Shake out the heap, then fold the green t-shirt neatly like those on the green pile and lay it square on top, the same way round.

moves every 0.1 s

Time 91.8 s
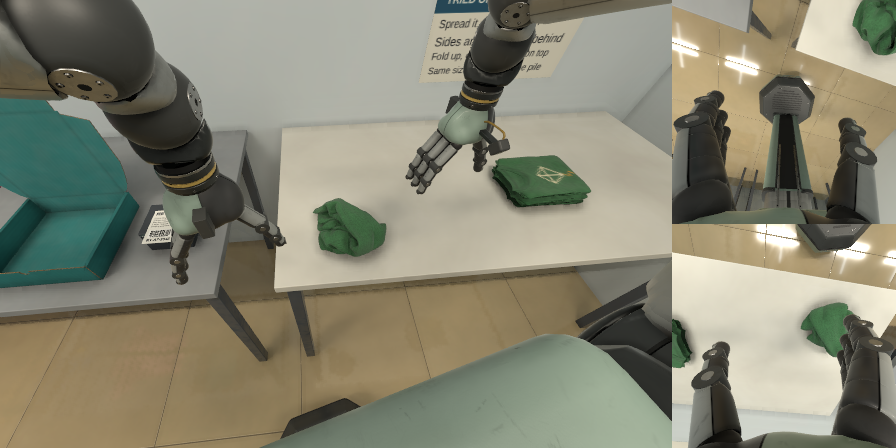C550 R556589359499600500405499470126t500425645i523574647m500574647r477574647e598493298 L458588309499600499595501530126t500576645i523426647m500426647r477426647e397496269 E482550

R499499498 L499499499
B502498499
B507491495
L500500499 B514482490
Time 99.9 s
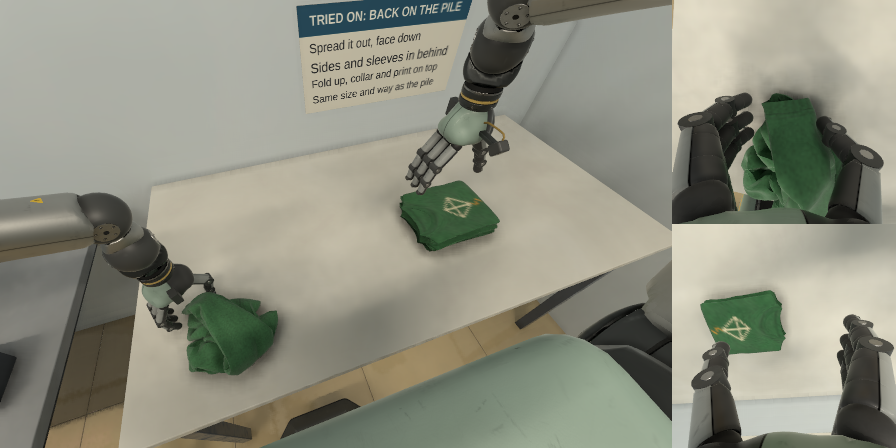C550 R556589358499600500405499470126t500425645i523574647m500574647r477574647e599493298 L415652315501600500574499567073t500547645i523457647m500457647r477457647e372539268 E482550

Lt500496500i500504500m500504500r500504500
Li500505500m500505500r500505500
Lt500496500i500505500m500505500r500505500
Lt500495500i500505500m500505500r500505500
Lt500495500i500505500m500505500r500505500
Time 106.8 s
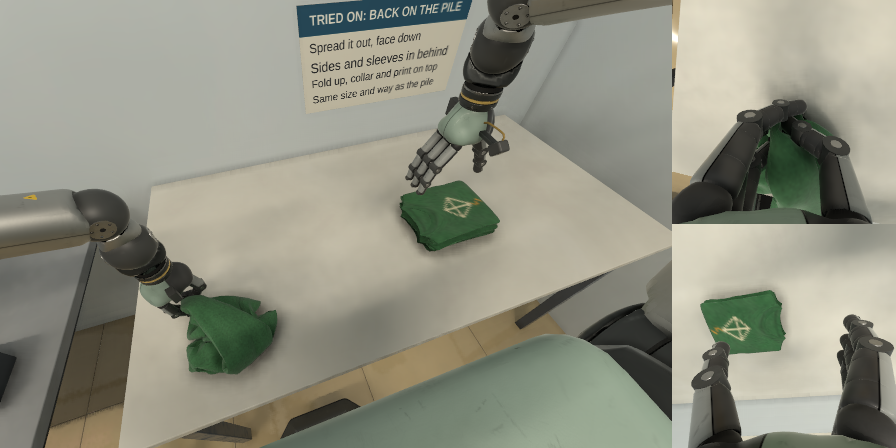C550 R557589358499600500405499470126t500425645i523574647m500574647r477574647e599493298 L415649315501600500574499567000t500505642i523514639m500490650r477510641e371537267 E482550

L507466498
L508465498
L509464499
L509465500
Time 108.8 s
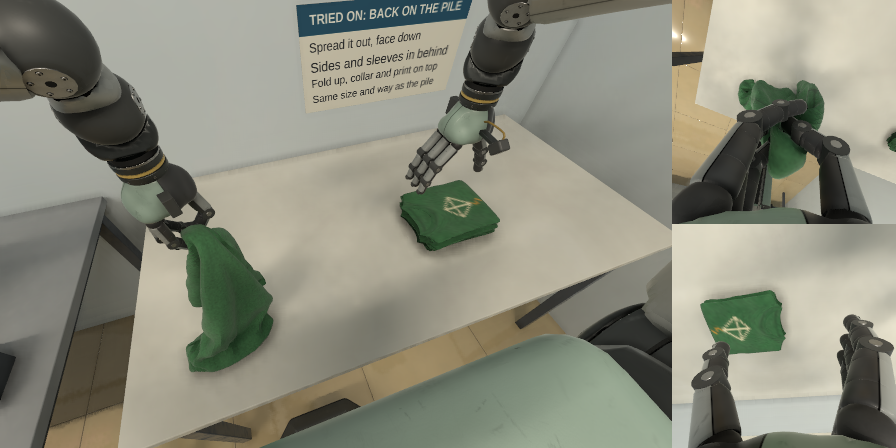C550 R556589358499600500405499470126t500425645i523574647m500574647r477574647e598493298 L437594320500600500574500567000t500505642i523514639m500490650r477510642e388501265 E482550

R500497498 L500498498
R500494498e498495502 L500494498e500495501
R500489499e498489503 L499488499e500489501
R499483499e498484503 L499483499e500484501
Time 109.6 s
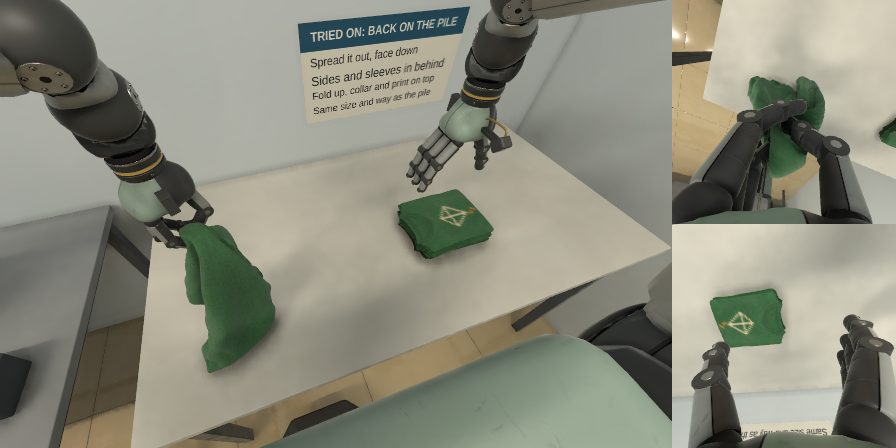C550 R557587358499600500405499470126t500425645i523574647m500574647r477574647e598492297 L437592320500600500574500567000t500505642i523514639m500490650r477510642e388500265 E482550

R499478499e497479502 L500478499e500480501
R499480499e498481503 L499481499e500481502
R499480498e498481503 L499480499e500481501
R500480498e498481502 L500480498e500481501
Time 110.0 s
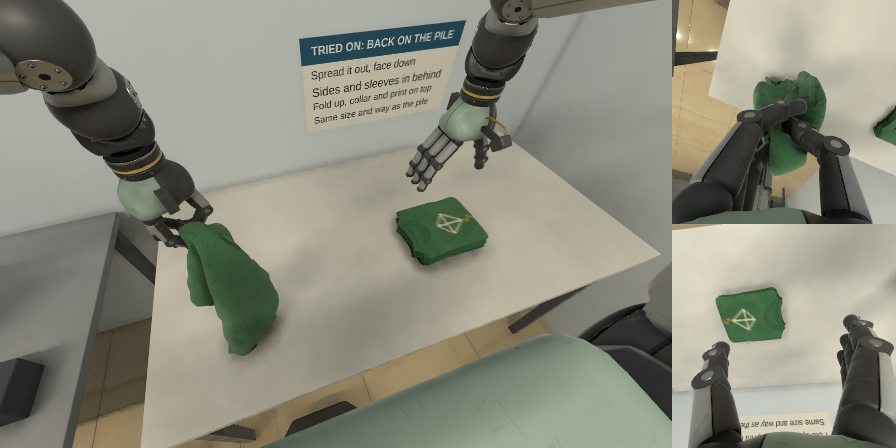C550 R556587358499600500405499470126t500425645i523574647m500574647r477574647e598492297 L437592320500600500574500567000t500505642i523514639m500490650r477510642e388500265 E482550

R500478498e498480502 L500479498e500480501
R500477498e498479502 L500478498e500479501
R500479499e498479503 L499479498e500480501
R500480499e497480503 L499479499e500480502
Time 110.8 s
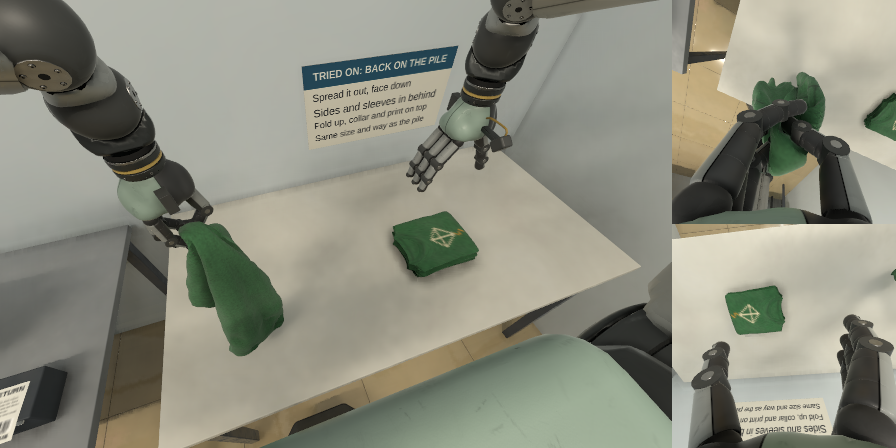C550 R557587358499600500405499470126t500425645i523574647m500574647r477574647e598492297 L437592320500600500574500567000t500505642i523514639m500490650r477510642e388500264 E482550

R499478498e498480503 L500479498e501480501
R499479498e498480503 L500480499e501481501
R500480499e497480503 L499480499e500481501
R500482499e498481503 L499482498e500482502
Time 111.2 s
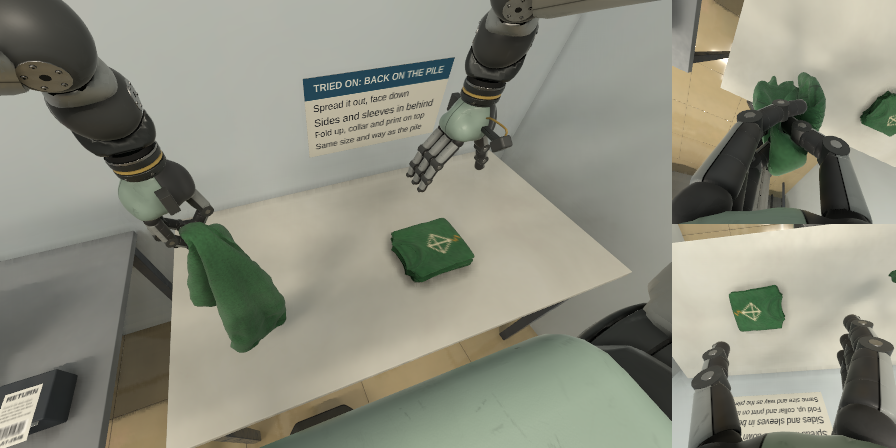C550 R557587358499600500405499470126t500425645i523574647m500574647r477574647e598492297 L437592320500600500574500567000t500505642i523514639m500490650r477510642e388500265 E482550

R499486498e499484505 L499486498e500484503
R499491498e498490504 L500491498e500491503
Le500498502
hold
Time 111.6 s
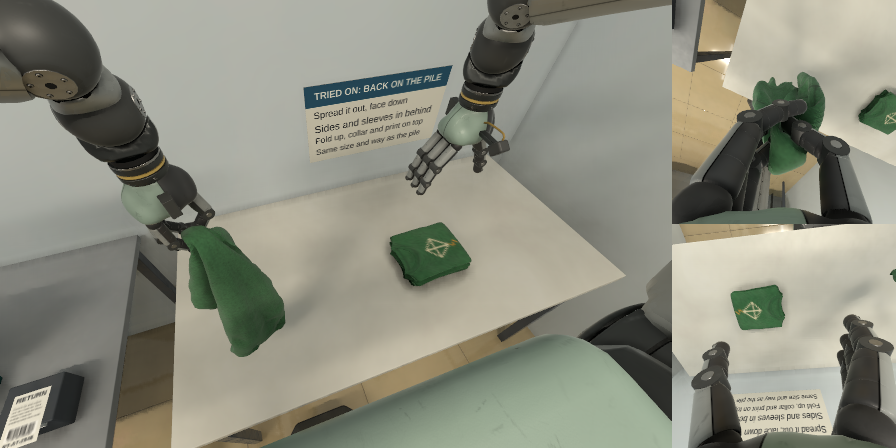C550 R556589358499600500405499470126t500425645i523574647m500574647r477574647e598493298 L437594320500600500574500567000t500505642i523514639m500490650r477510642e388501265 E482550

hold
L501494500502503500500
L503488501505505501500
L505482502508508502500
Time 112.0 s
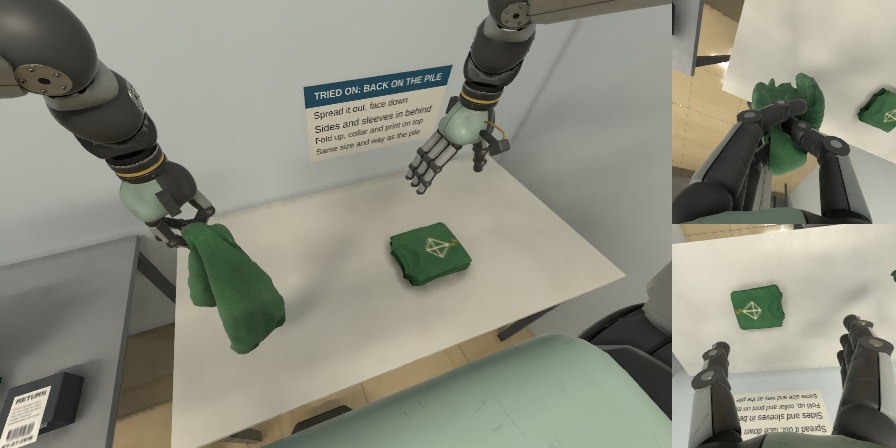C550 R557589358499600500405499470126t500425645i523574647m500574647r477574647e599493298 L438592321500600504577498564000t500505642i523514639m500490650r477510642e388500264 E482550

L507478502510510502500
L508476503511510502500
L507476504511510502500
L507476504511511502500
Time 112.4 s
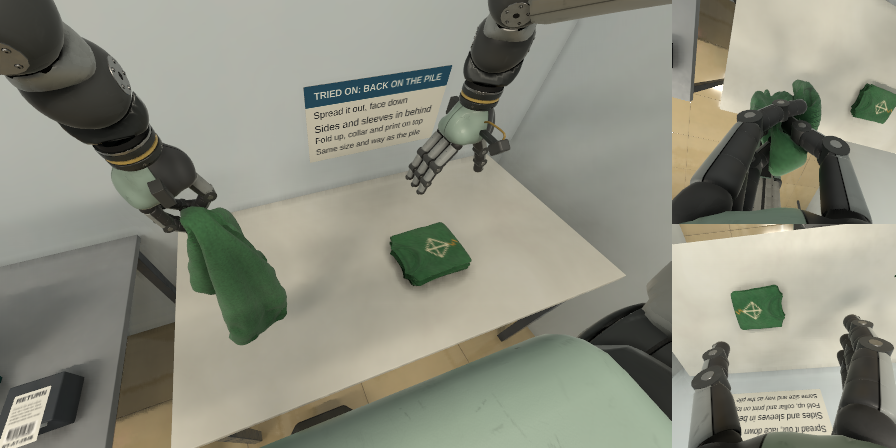C550 R556589358499600500405499470126t500425645i523574647m500574647r477574647e598493298 L440584323498598517584492553000t500505642i523514639m500490650r477510642e388495259 E482550

L507476504511511502500e500489486
L507476504511511502500
L507476504511511502500
L507476503511511502500
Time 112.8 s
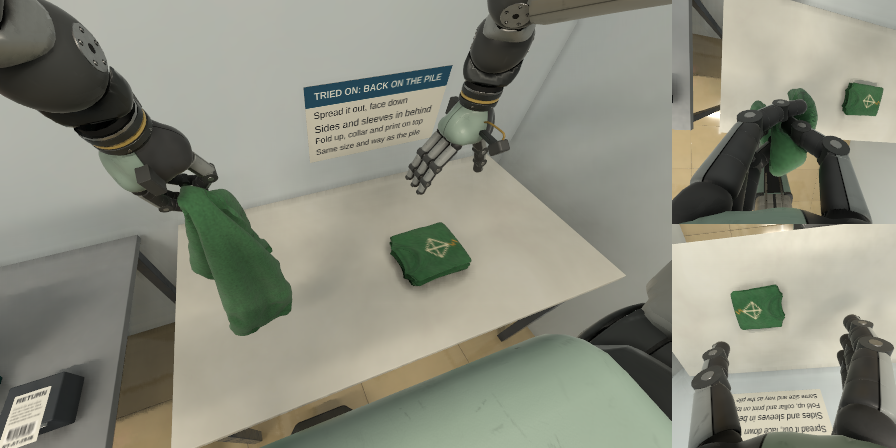C550 R556589358499600500405499470126t500425645i523574647m500574647r477574647e598493298 L444574326500594533592487536000t500505641i523514639m500490650r477510642e387491253 E482550

L506476503511510502500
L506477504511510503500
L507477504511511503500
L507477504511511502500
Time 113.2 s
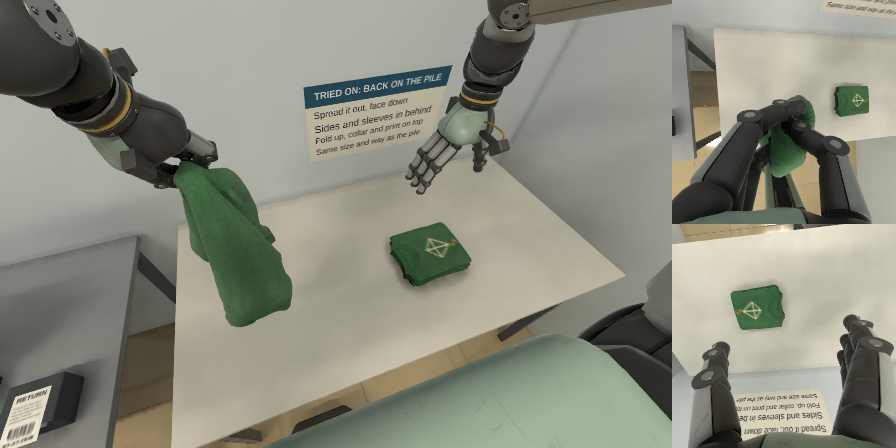C550 R556589359499600500405499470126t500425645i523574647m500574647r477574647e598493298 L447564329503588548597487519000t500505641i523514639m500490650r477510641e386490248 E482550

L507476504512511502500
L506477503511511502500e495500488
L506477503511511502500e495500488
L506476504511511502500
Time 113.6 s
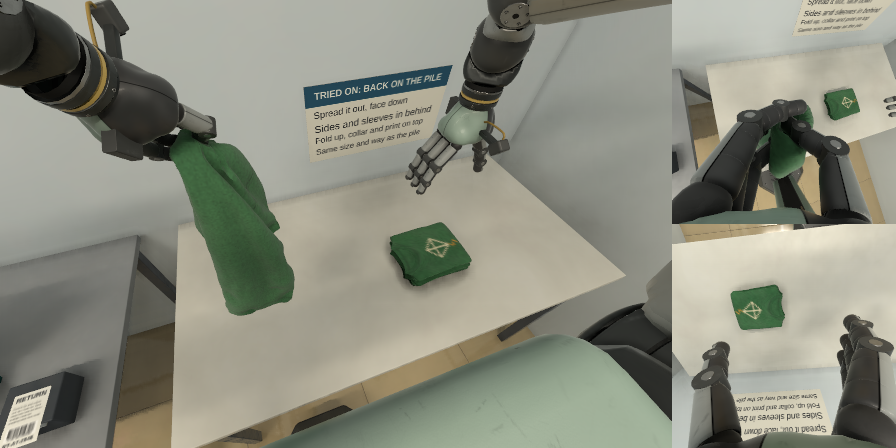C550 R556589359499600500405499470126t500425645i523574647m500574647r477574647e598493298 L451552332510577562599488498000t500504641i523514639m500490650r477510641e383489242 E482550

L507477504511510502500
L507476505512510502500
L506477505511511502500
L506477504511511502500
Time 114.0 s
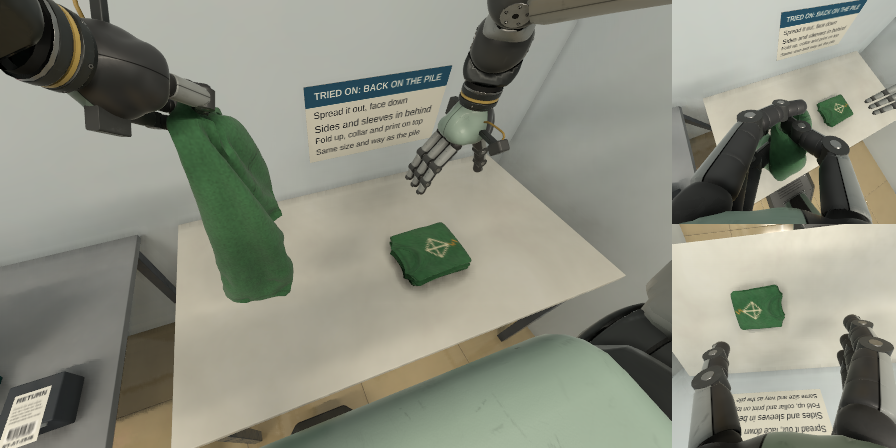C550 R556589359499600500405499470126t500425645i523574647m500574647r477574647e598493298 L454542335519567572598493481000t500504641i523514639m500490650r477510641e379491239 E482550

L506477504511510502500
L505481503509508502500
R500499498 L503486501507506501500
L501493500
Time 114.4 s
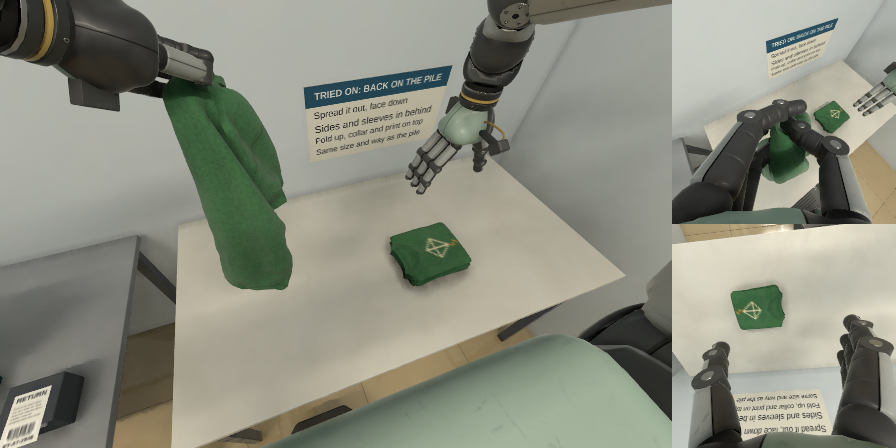C550 R556589359499600500405499470126t500425645i523574647m500574647r477574647e599493298 L457535337526558577595499469000t500504641i523514639m500490650r477511641e377494236 E482550

L501498499501502500500
hold
hold
L499499498
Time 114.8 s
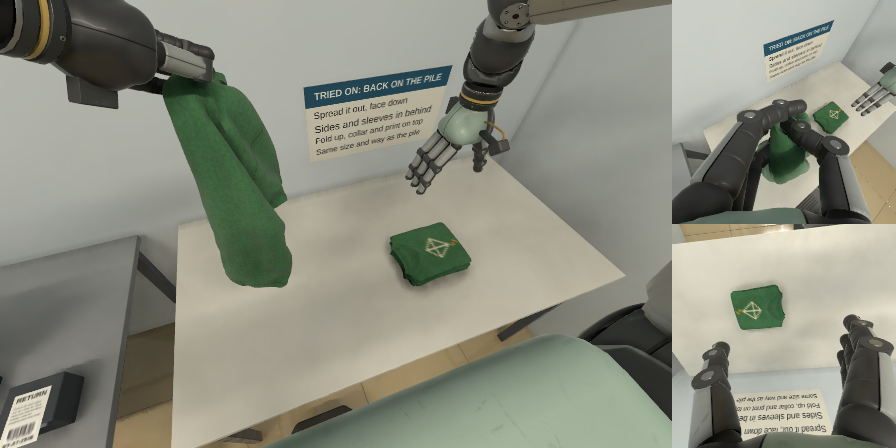C550 R556589359499600500405499470126t500425645i523574647m500574647r477574647e598493298 L457534337528557577594500466000t500504641i523514639m500490650r477511641e376494236 E482550

hold
hold
L500499497
hold
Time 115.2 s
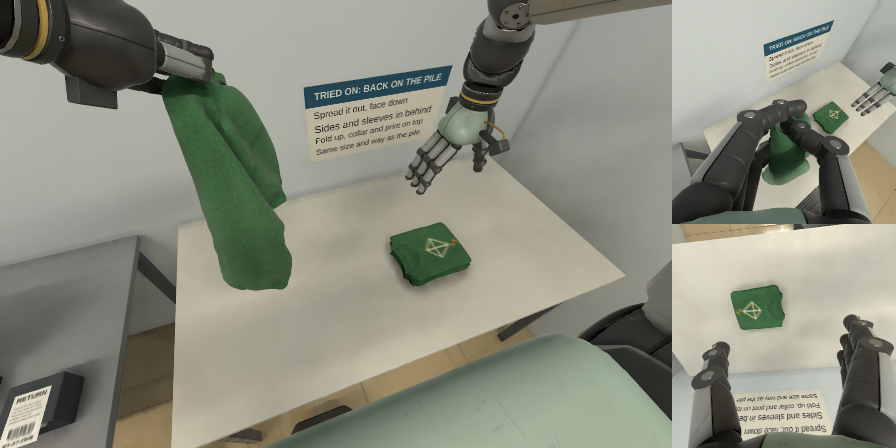C550 R556589359499600500405499470126t500425645i523574647m500574647r477574647e598493298 L457534337528557577594500466000t500504641i523514639m500490650r477511641e376494236 E482550

hold
hold
hold
L499499498
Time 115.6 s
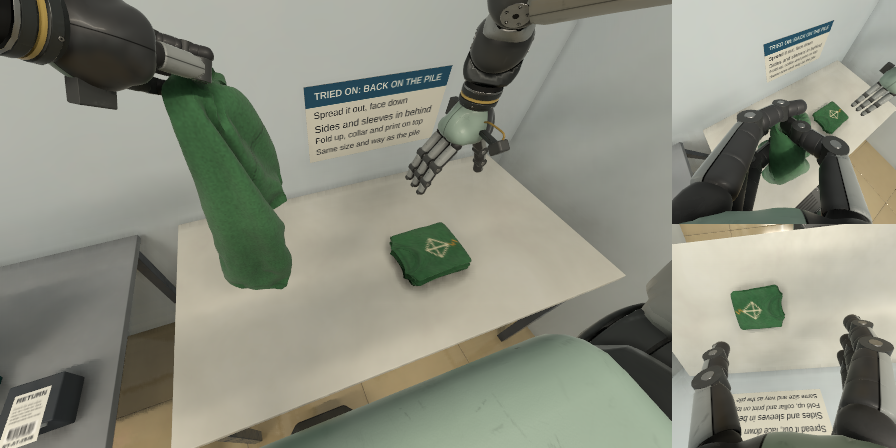C550 R556589359499600500405499470126t500425645i523574647m500574647r477574647e598493298 L457534337528557577594500466000t500504641i523514639m500490650r477511641e376494236 E482550

hold
hold
L522557508e513502534
L542606515e525509570
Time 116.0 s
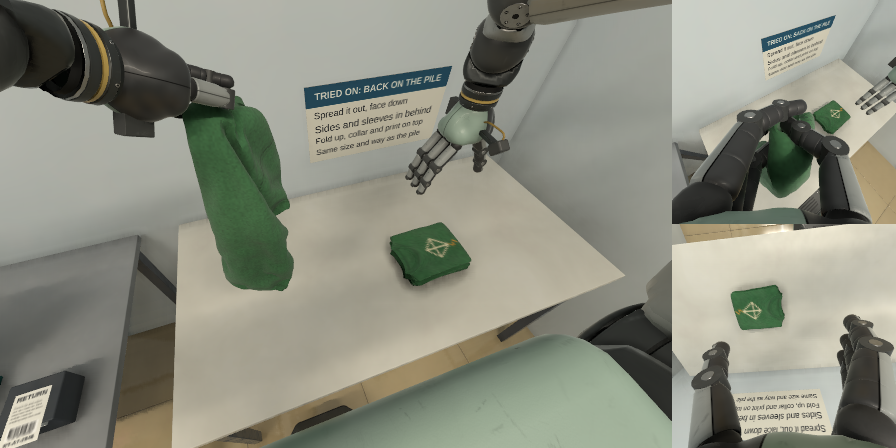C550 R557588359499600501405500470126t500425645i523574647m500574647r477574647e599493299 L463550340528557577594500467000t500504641i523514639m500490650r477511641e378494242 E482550

L534584510t500482489e521512558
L510521502500500500500e506505516
L479445490e485492462
L463406479e478490439
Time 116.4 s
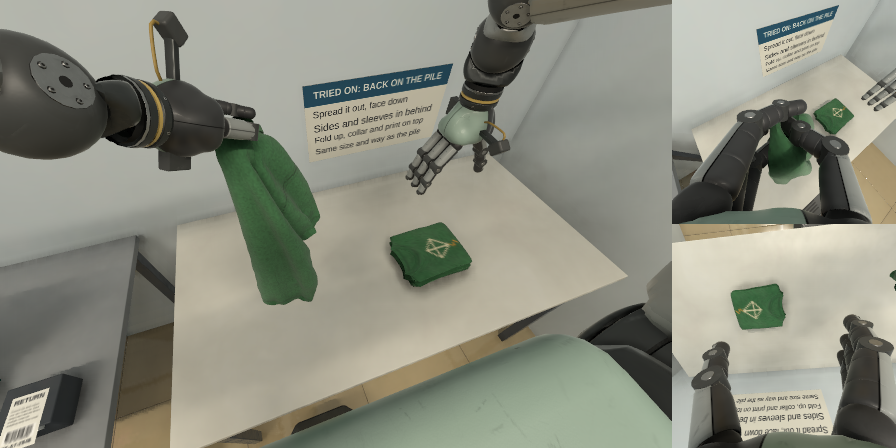C550 R556589358499600500405499470126t500425645i523574647m500574647r477574647e598493296 L462548338527557578594500467000t500504641i523514639m500490650r477511641e379495246 E482550

L489477487e495499488
L526571505e519510554
L531578515e521511557
L512522511
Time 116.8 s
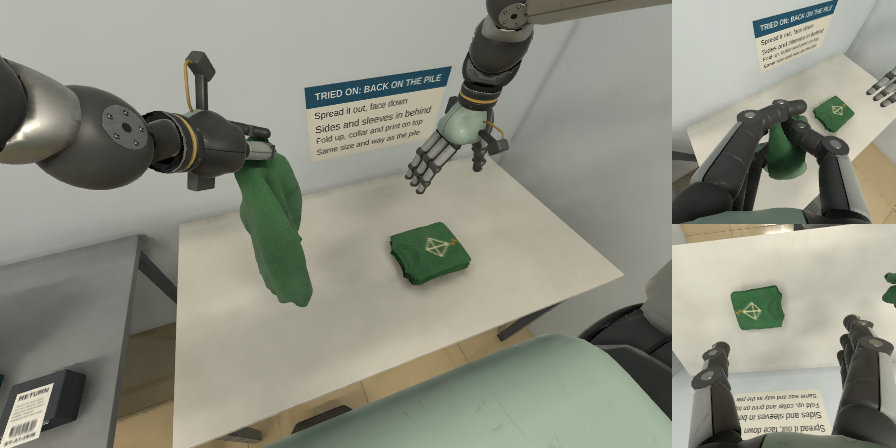C550 R556589359499600500405500470126t500425645i523574647m500574647r477574647e598493299 L468563341528557577594500467000t500504641i523514639m500490650r477511641e383497255 E482550

L482448496
L464406480e478489437
L488474483e496497485
L524567499e519509551
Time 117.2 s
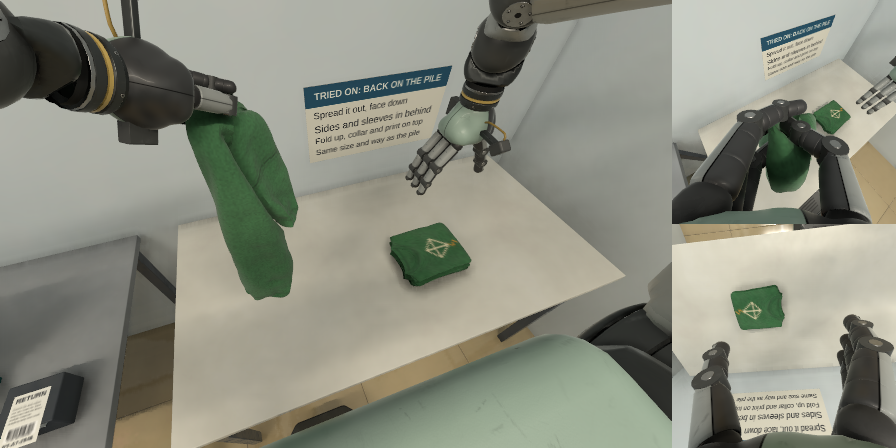C550 R556588358499600501405500470126t500425645i523574647m500574647r477574647e600493300 L463550339527556578594500467000t500504641i523514639m500489650r477511641e378495243 E482550

L531578512
L513526513
L488466501
L472428485e482490449
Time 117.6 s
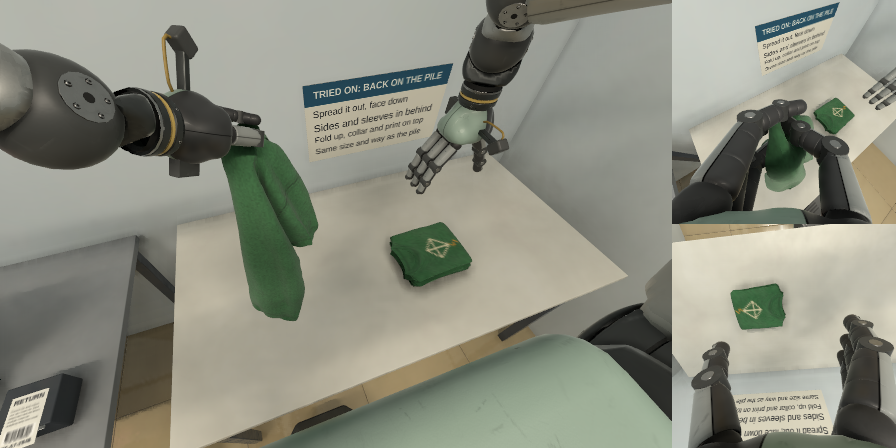C550 R556590358499600499405499470126t500425645i523574647m500574647r477574647e597493296 L465557340527557577594500467000t500504641i523514639m500489650r477510641e380496248 E482550

L477441479e488492462
L490477485
hold
hold
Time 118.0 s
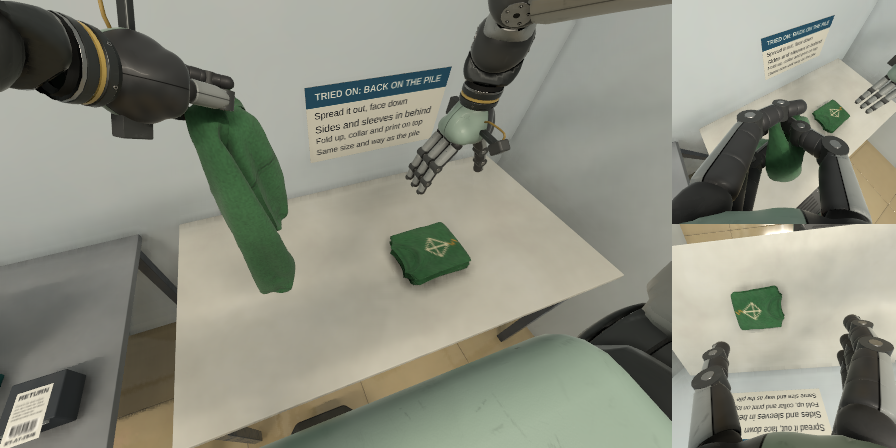C550 R557588359499600501405500470126t500425645i523574647m500574647r477574647e599493300 L460542338528557578594500467000t500504641i523514639m500489650r477511641e378494242 E482550

hold
hold
hold
hold
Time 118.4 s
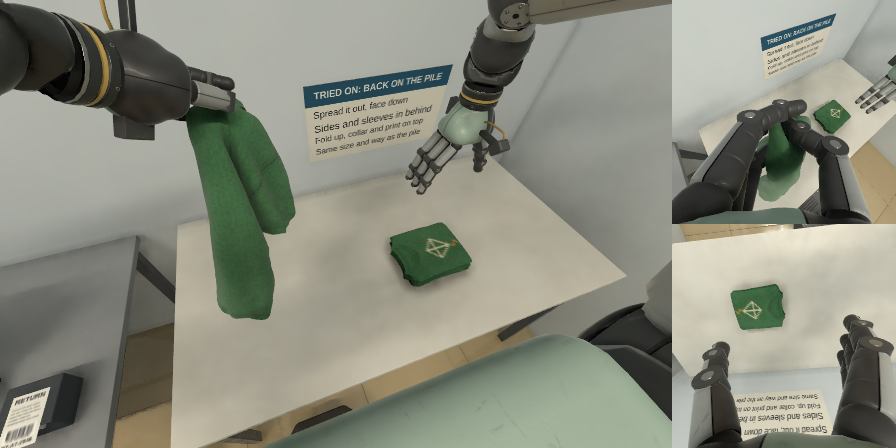C550 R556589358499600500405499470126t500425645i523574647m500574647r477574647e598493297 L460543338527557577594500467000t500504641i523514639m500489650r477511641e378494239 E482550

hold
hold
hold
hold
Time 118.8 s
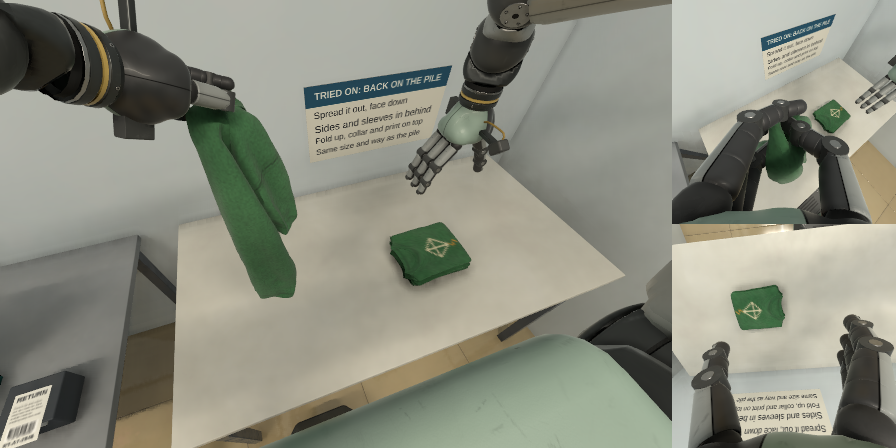C550 R556589359499600500405499470126t500425645i523574647m500574647r477574647e598493299 L460543338527557577594500467000t500504641i523514639m500489650r477511641e378494241 E482550

hold
hold
hold
hold
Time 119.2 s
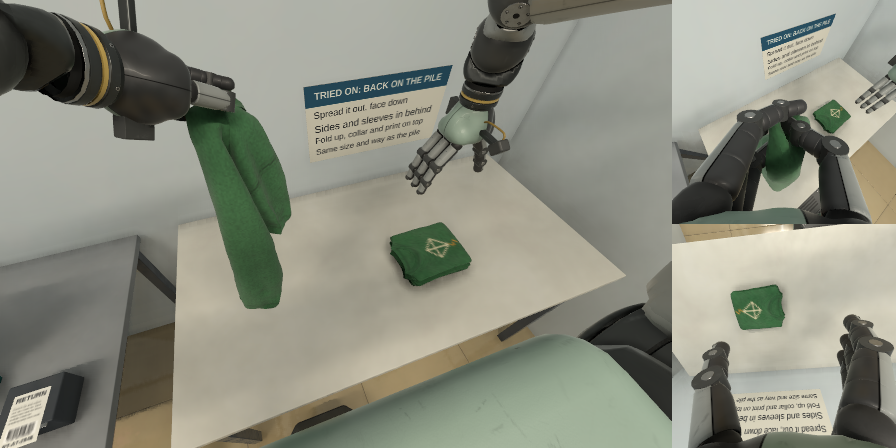C550 R556589358499600500405499470126t500425645i523574647m500574647r477574647e598493298 L460543338527557577594500467000t500504641i523514639m500489650r477511641e378494240 E482550

L500499497
L500499498
hold
hold
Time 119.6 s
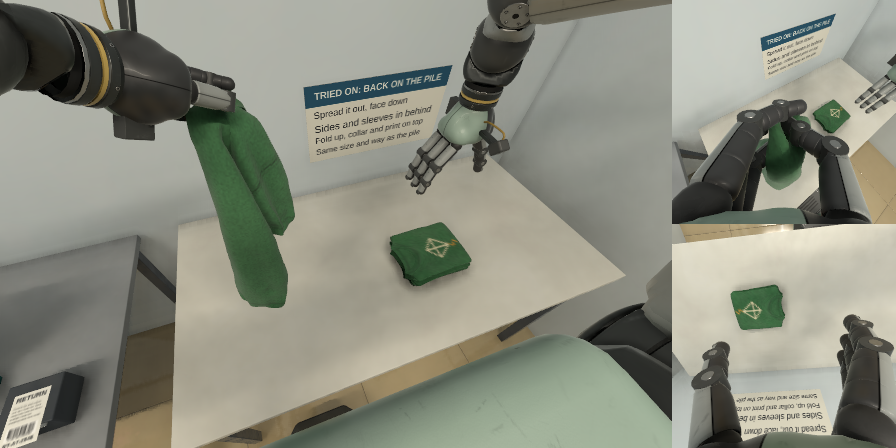C550 R556589359499600500405499470126t500425645i523574647m500574647r477574647e598493298 L460543338527557577594500467000t500504641i523514639m500489650r477511641e378494240 E482550

hold
hold
hold
hold
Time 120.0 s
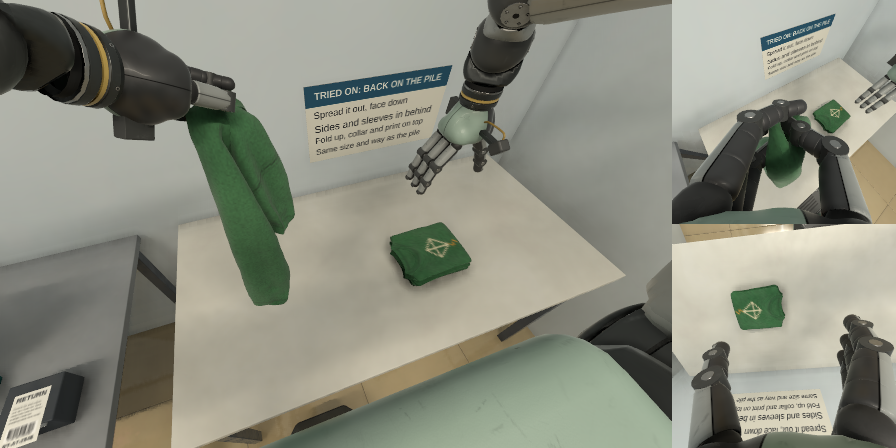C550 R556589358499600500405499470126t500425645i523574647m500574647r477574647e598493298 L460543338527557577594500467000t500504641i523514639m500489650r477511641e378494241 E482550

hold
hold
hold
hold
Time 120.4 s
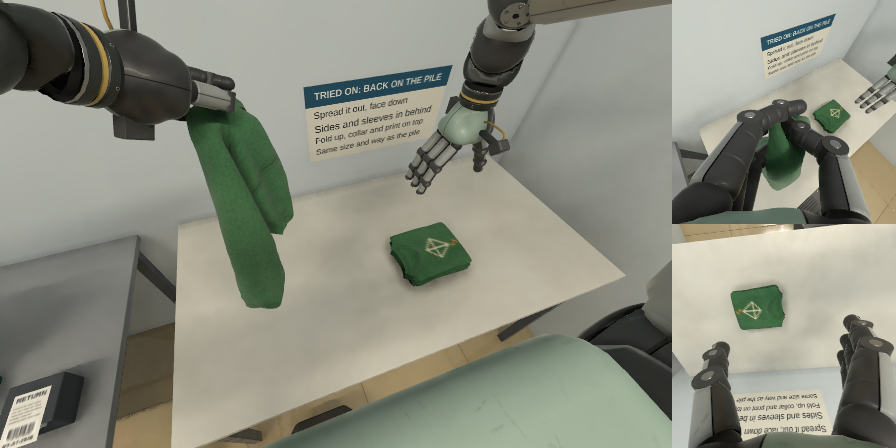C550 R556589359499600500405499470126t500425645i523574647m500574647r477574647e598493298 L460543338527557577594500467000t500504641i523514639m500489650r477511641e378494240 E482550

hold
hold
hold
hold
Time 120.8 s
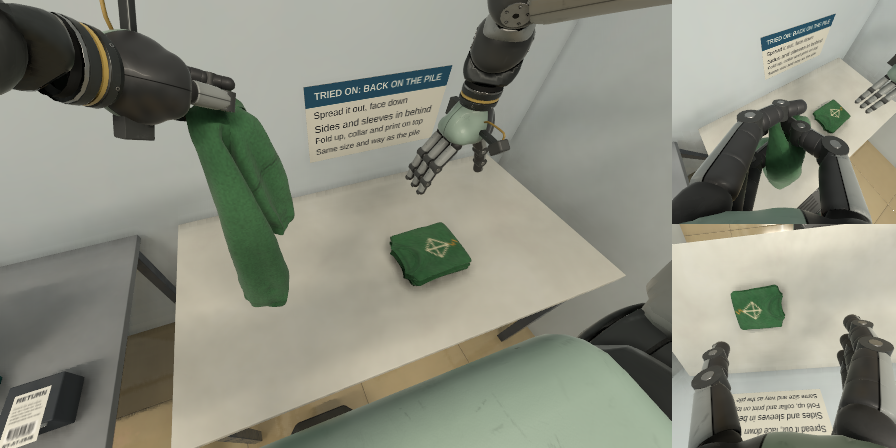C550 R556589358499600500405499470126t500425645i523574647m500574647r477574647e598493298 L460543338527557577594500467000t500504641i523514639m500489650r477511641e378494241 E482550

hold
hold
hold
hold
